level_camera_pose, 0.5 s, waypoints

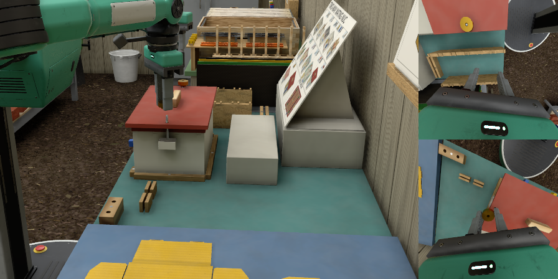R -100 361 1152, 0 100 0, -46 0 89, 27. L -107 344 1576, -1 100 -1, -95 0 31, 43. Base. Camera 1344, 0 36 93, 100 0 0
R475590538500600500454500589027 L473586644499600499405500531043 B500500500

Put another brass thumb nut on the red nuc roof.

R476588543500600500449500586001 L475586638500600499410500456043
